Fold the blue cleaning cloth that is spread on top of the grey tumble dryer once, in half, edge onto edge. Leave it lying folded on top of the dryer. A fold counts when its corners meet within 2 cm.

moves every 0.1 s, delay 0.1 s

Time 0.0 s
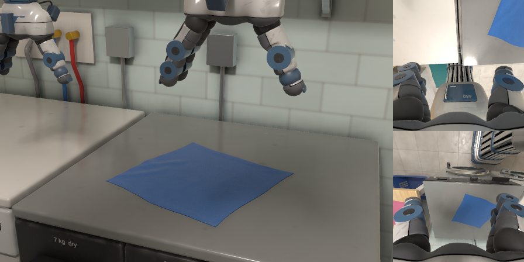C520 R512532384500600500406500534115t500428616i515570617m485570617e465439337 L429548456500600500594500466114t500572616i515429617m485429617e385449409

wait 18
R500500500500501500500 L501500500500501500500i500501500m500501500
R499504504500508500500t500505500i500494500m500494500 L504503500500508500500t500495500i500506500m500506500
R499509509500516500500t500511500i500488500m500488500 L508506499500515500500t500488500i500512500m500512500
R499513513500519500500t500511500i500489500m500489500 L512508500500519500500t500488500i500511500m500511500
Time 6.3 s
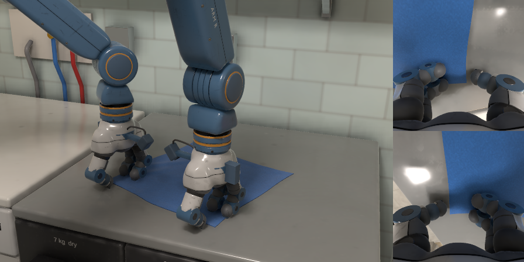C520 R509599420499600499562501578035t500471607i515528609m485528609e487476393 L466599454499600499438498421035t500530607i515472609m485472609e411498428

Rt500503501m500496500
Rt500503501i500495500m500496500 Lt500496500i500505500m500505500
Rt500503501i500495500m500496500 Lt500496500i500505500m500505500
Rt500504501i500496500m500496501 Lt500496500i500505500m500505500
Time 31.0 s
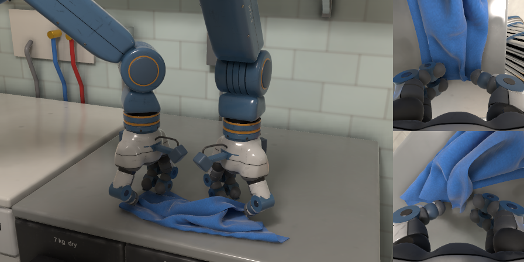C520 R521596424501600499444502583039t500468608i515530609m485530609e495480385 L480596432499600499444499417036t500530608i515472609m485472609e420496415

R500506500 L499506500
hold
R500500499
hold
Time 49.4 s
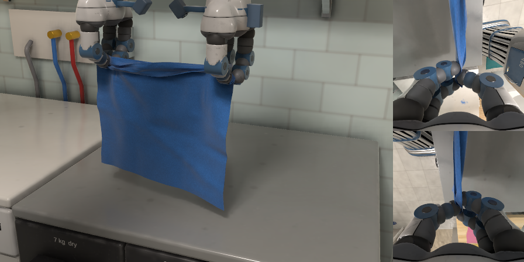C520 R514541422500600499544501590000t500492609i517508612m484507612e474448368 L465541446500600499456499410000t500509609i516493612m484492612e397463417

hold
hold
hold
hold
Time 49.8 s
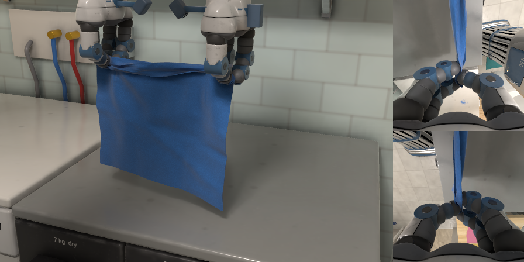C520 R514541422500600499544501590000t500492609i517508612m484507612e474448368 L465541446500600499456499410000t500509609i516493612m484492612e397463417

hold
hold
hold
hold
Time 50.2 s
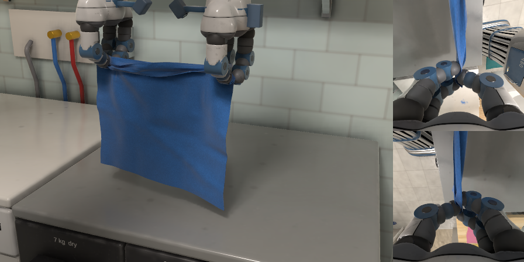C520 R514541422500600499544501590000t500492609i517508612m484507612e474448368 L465541446500600499456499410000t500509609i516493612m484492612e397463417

hold
R501499501 L500501501
R503499506 L503507507
R506500513 L506514514
R509503519 L509520519
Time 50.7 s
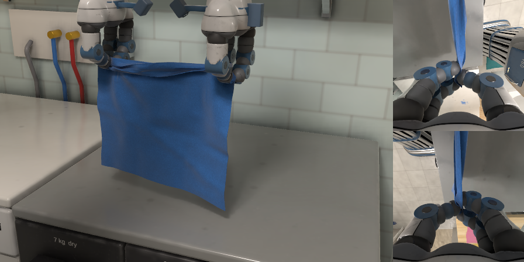C520 R514540423500600499544501590000t500492609i517508612m484507612e474448369 L466542447500600499456499410000t500509609i516493612m484492612e398464418

R510507521 L510524522
R511515521 L510526522
R511523521 L509527521
R511526521 L509527521
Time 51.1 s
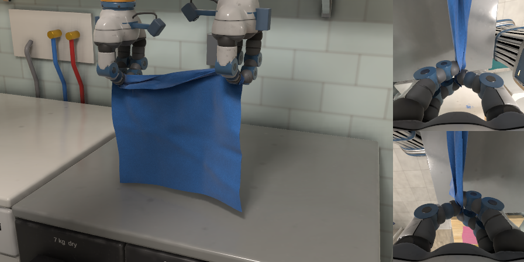C520 R518544432500600499544501590000t500492609i517508612m484507612e477454378 L470552456500600499456499410000t500509609i516493611m484492612e404475422

R510527522 L509526522
R510526522 L509526522
R511525521 L510526522502500499500
R511525521 L510526522504500496500
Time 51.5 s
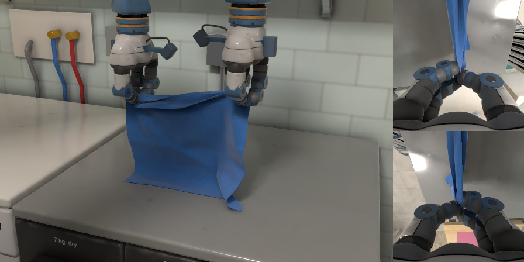C520 R523556442500600498544502590000t500492609i517508612m484507612e481465388 L474563465500600498456498410000t500509609i516493611m484492612e410491426

R510526520 L509527520505500494500
R508530515 L506528516505500494500
R505534508 L503529510504500496500
R499532496 L499526499501500500500
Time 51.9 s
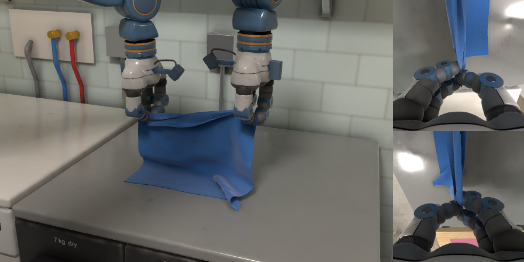C520 R527568450500600498544502590000t500492609i517508612m484507612e485478396 L478575473507600504456507410000t500509609i516493611m484492612e413504428

R494526485 L495521489497500504500
R492518480 L493514485496500505500
R492511482 L493509485496500505500
R496505489 L495504491
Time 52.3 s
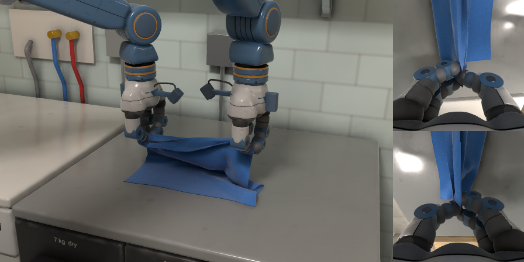C520 R526579447500600499544501590000t500492609i517508612m484507612e486481397 L477584471504600502456504410000t500509609i516493611m484492612e414509427

R499501496 L498501497499500501500
R500500499
hold
hold
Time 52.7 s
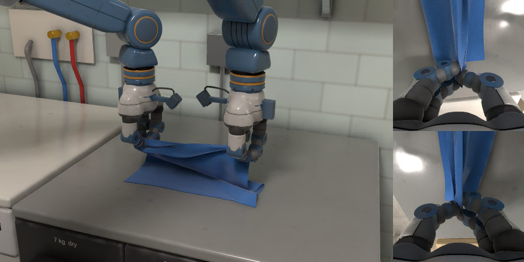C520 R524581443500600499544501590000t500492609i517508612m484507612e486479396 L476585468500600500456500410000t500509609i516493611m484492612e414509427

R503494504500496500500 L502497501501496499500
R507488510500493500500 L504495504502493497500
R511485516 L506492507503495496500
R514485520500498501500 L508490509504498495500
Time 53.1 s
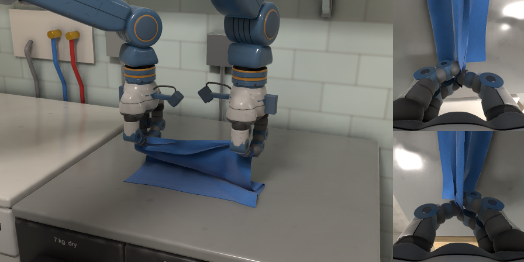C520 R526579445500600499539501592000t500492609i517508612m484507612e486480396 L477584469502600501461502408000t500509609i516493611m484492612e414508427

R515488522 L509492511504500495500
R514493521500500500500 L508495511504500495500
R511500517 L506499508504500496500
R508505511 L504501505503500497500
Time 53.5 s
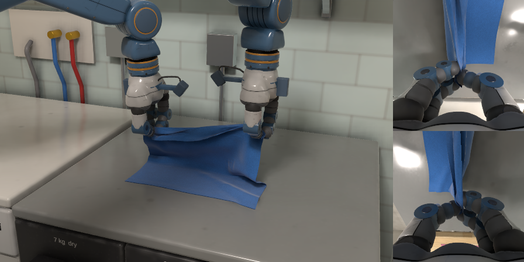C520 R532574454499600498537502593000t500492609i517508612m484507612e488489400 L481581473509599507463510407000t500509609i516493611m484492612e414507427

R504504505 L502502502501501498500
L500501501
hold
hold
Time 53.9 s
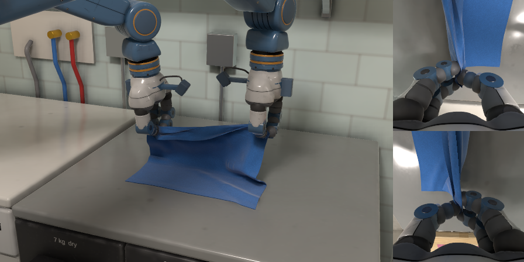C520 R534576458500600498537502593000t500492609i517508612m484507612e488494402 L482581475513599509463513408000t500509609i516493611m484492612e413507427

hold
R501493501 L499497500
R502486502 L499495501
R502484504 L500494501501500499500
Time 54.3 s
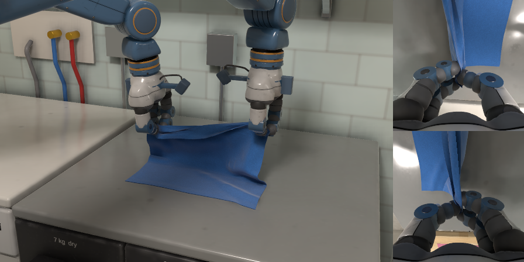C520 R534574458500600499537501593000t500492609i517508612m484507612e488494402 L482580475513599509463513408000t500509609i516493611m484492612e413507427

R502487506 L501495502
R503495506 L500498503501500499500
R502504505 L500503503
R501509501 L499506501
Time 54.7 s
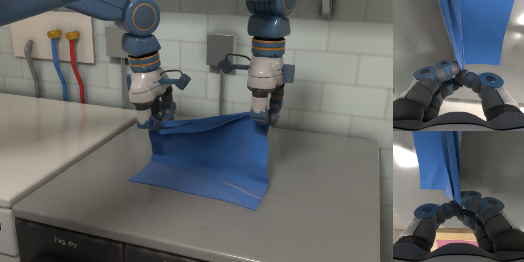C520 R535570460500600499537501593000t500492609i517508612m484507612e488496403 L483579476514598510464515408000t500509609i516493611m484492612e413506427

R499511495 L497508498500500501500
R497510486 L496508494499500502500
R494508478 L495506489497500503500
R492508473 L494506486496500504500
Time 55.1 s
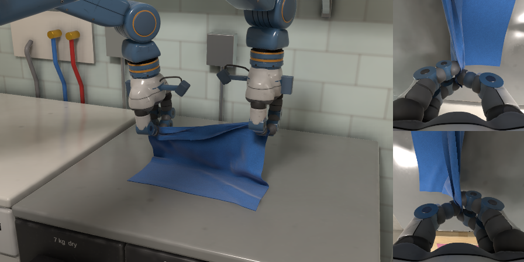C520 R534575457500600499537502593000t500492609i517508612m484507612e488495402 L482582474513599509463513408000t500509609i516493611m484492612e413507427

R491508473 L494506486496500505500
R494505482 L496505491
hold
L499500499
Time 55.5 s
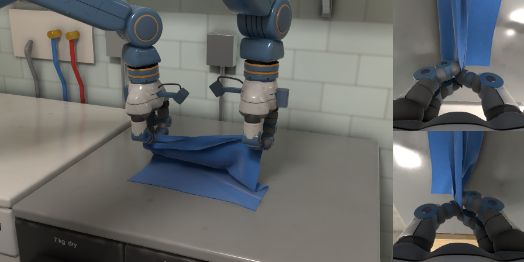C520 R530578449500600499537501593000t500492609i517508612m484507612e488485397 L480584470508600505463508407000t500509609i516493611m484492612e414507427

hold
hold
hold
R502493505 L501497503
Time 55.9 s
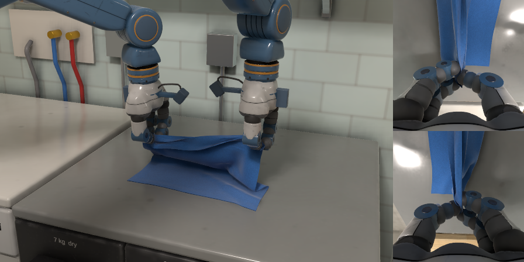C520 R530578449500600499537501593000t500492609i517508612m484507612e488485397 L480584470508600505463508407000t500509609i516493611m484492612e414507427

R505486511 L502493506
R507482517 L503490508501500499500
R509481521 L504489511503501497500
R510488525 L504493512504501495500
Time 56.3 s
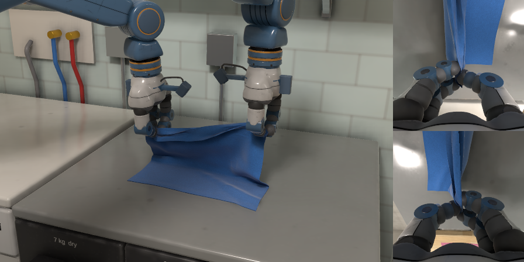C520 R533572454500600499537501593000t500492609i517508612m484507612e488487399 L482581473509599506463509407000t500509609i516493611m484492612e415510426

R511497527502500499500 L504497513504500495500
R511507527505500496500 L505502512505500495500
R511514525507501494500 L505505511505500495500
R510518522509501493500 L504506510504500496500
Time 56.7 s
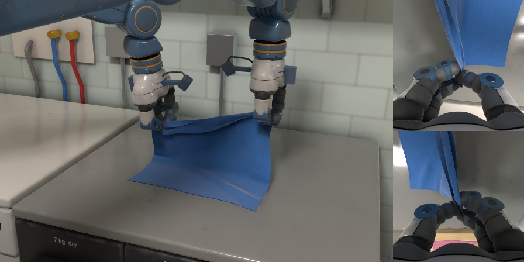C520 R537572465502600502537498593000t500492609i517508612m484507612e487502405 L484580477516598512464517408000t500509609i516493611m484492612e414509427

R508519519509500493500 L503507510503500496500
R506520515507500494500 L502508508503500497500
R504520509505500496500 L501507505503500497500
R502516503 L500505502
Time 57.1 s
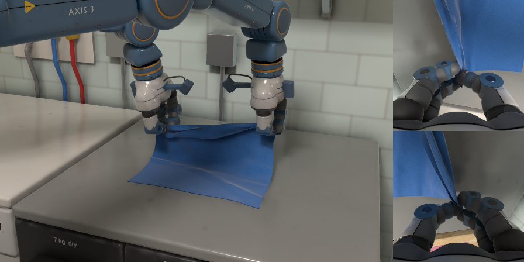C520 R540580473512599512537484592000t500492609i517507612m484507612e487509407 L486583481522596517465523409000t500509609i516493612m484492612e413512428

R501512499 L499503500500501500500
R500506499
R500502499
hold
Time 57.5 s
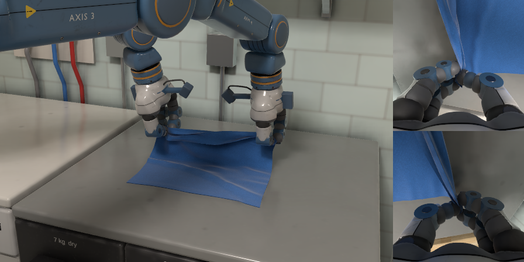C520 R540585474513598515536482591000t500492609i517507612m484507612e487512407 L486584482523596517465525410000t500509609i516493612m484492612e413512428

L499500499
hold
hold
R499500493498499502500 L498501498499499501500
R497500486495499504500 L497501495498498502500
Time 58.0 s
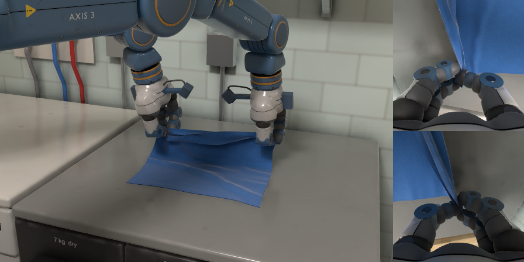C520 R540586473513598514536482592000t500492609i517507612m484507612e487512407 L486585482523596517465524409000t500509609i516493612m484492612e413512428

R495499478492499506500 L496502489497499503500
R493497472491500507500 L495502485496500505500
R491496468492500506500 L494502483495500506500
R490496465494500505500 L493502482494500506500
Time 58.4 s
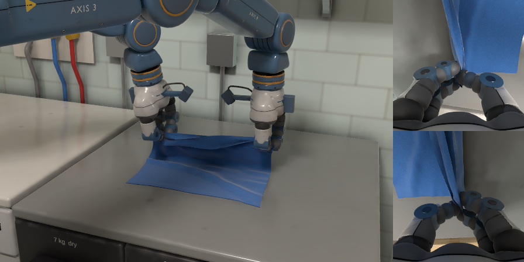C520 R537585464504600503536495593000t500492609i517507612m484507612e488508405 L484586477517598513466518408000t500509609i516493612m484492612e414512427

R490498465496500503500 L493502481494500507500
R490500465 L493503480494500507500
R490504467 L493504481495500507500
R490507471 L493505483496500506500
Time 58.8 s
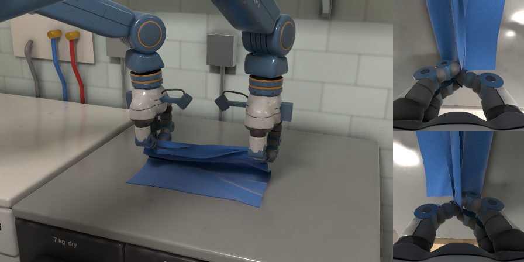C520 R533585449500600499536501593000t500492609i517507612m484507612e490493400 L481587469507600504465506407000t500509609i516493611m484492612e415512426

R492508477 L494506487497500504500
R495507484 L496505491497500503500
R498504491 L498503496
L499501499
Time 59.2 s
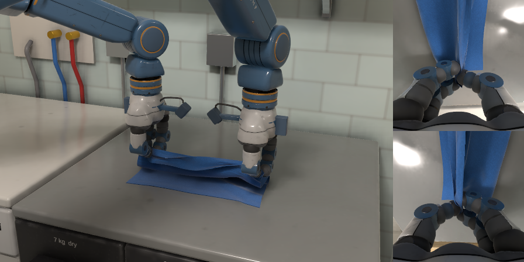C520 R529588441500600499536501593000t500492609i517507612m484507612e490486396 L480589464501600499464500407000t500509609i516493611m484492612e416512424

hold
hold
hold
R498503492 L497502494500500501500
R497506485 L495505487
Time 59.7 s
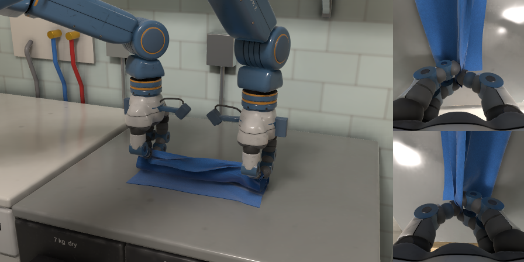C520 R529588441500600499536501593000t500492609i517507612m484507612e490485395 L479589463500600499464499407000t500509609i516493611m484492612e417513424

R496509482 L494507484
R497512484 L494509485
R498514489 L496512490
R499513495 L497512495
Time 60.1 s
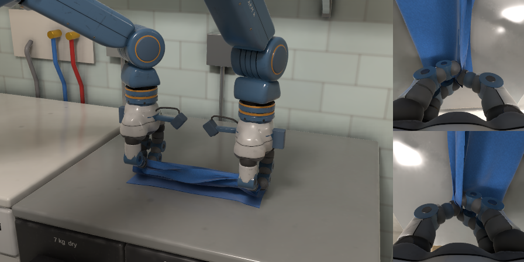C520 R528592435500600499536501593000t500492609i517507612m484507612e491484394 L477592457500600499464499407000t500509609i516493611m484492612e416505424

R501510501 L499510500
R502506505 L500507503
R502503504 L500504503
hold
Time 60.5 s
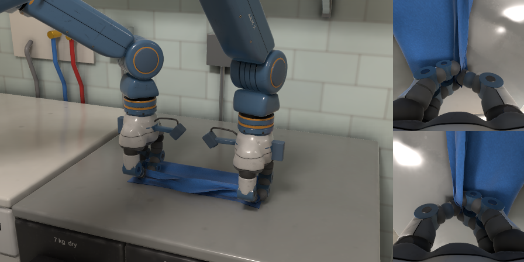C520 R528597435500600499536501593000t500492609i517507612m484507612e492487395 L477597456499600499464499407000t500509609i516493611m484492612e417508424

R501500499 L499500501
hold
hold
Ri498497497m501496496 Li499504497
Rt500499498i498502499m501501498 Lt500500498i499499498m501499498
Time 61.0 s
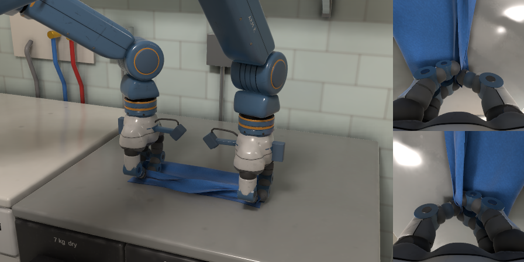C520 R528597435500600499536501593000t500492609i517507612m484507612e492488395 L477597457500600499464499407000t500509609i516493611m484492612e417508424

Rt500488500i498512499m501512500 Lt500512500i499488499m501489499
Rt500483500i498516499m501517498 Lt500518499i499481498m501482498
Rt500483501i499517499 Lt500516500
Rt500488500m500513500 Lt500511500i499488500
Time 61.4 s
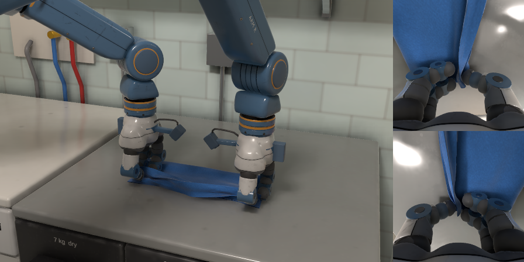C520 R528597435500600499536501593009t500484608i516515610m485515611e492488395 L477597457499600499464499407009t500517608i516486610m485485610e417508424

Rm500507499
Rm500504500
Li500498500m500498500
Rm500501500
hold
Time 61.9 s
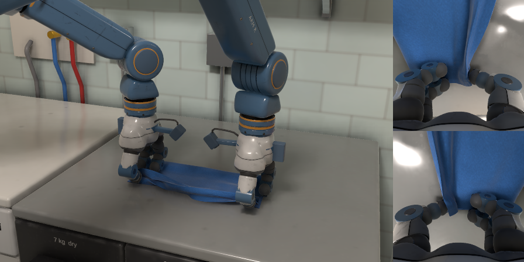C520 R528597435500600499536501593032t500472608i515527610m485526610e492488395 L477597457500600499464499407031t500528608i515474610m485474609e417508424

R500499500
L500499500
hold
L500499499
hold
R500499499
hold
L500499500
R499499500
hold
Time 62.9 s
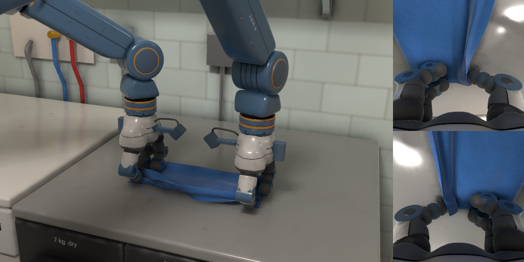C520 R528597435500600499536501593033t500472608i515527610m485527609e492488395 L477597457500600499464499407032t500528608i515473610m485473609e417508424

hold
hold
R499498497 L499498497
R499496495 L498496495
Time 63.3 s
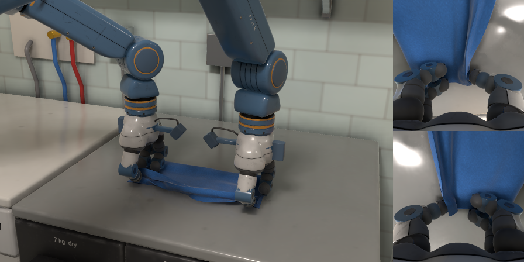C520 R528597435500600499536501593033t500472608i515527610m485527609e492488395 L477597457500600499464499407032t500528608i515473610m485473609e417508424

R498492495 L498492495
R498488495 L498487496
R499480497 L498480496
R499473497 L498472497
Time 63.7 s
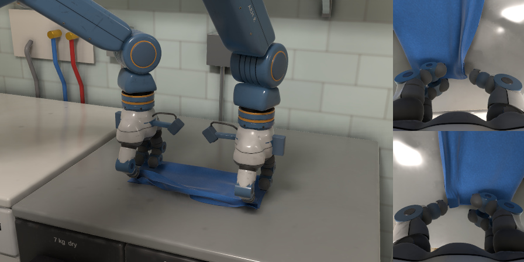C520 R527593433500600499536501593033t500472608i515527610m485527609e491484393 L476592455500600499464499407032t500528608i515473610m485473609e416503423

R501465494 L495465497
R504461490 L490461496
R508461485 L484461493
R511463479 L479463490e478459500
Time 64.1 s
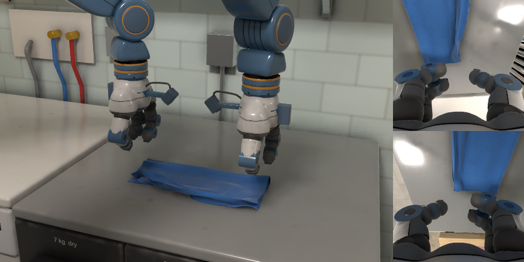C520 R529577430500600499536501593033t500472608i515527610m485527609e489474388 L473577454500600499464499407032t500528608i515473610m485473609e412490423

R513467473 L473467487e475458498
R513474469 L469473486
R512482471 L473481486
R510488477 L479489488
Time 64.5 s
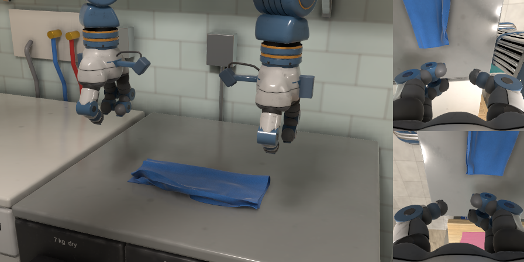C520 R534564418500600499536501593033t500472608i515527610m485527609e489464378 L461564448500600500464500407032t500528608i515473610m485473609e402471421

R506495488 L488495494
R501499496
R500500500
L500500500
